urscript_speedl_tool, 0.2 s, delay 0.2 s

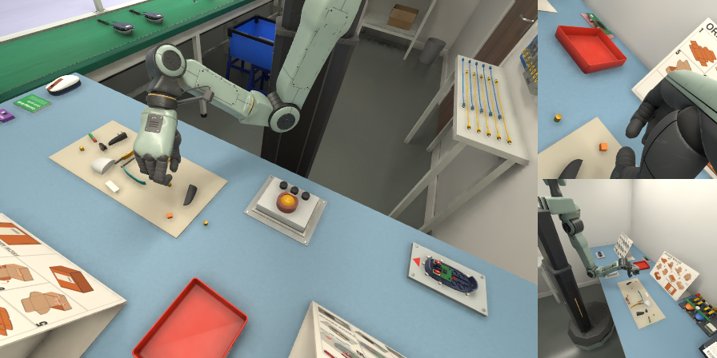R -192 504 409, 1 100 -9, -13 -9 -99, 5, tips 23 39 129, 24 74 130, 7 53 89, -14 48 79. Base. Camera 621, 9 76 64, 99 -11 0

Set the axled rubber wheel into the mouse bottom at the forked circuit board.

speedl(in_tool([-0.249, -0.079, 0.008, -0.03, -0.01, 0.37]), a=5)
rq_move(244)
set_thumb([0.000, 0.000, 0.000])
set_index([0.000, 0.000, 0.000])
set_middle([0.000, 0.000, 0.000])
set_ring([0.000, 0.000, 0.000])
set_base([0.000, 0.000, 0.00])
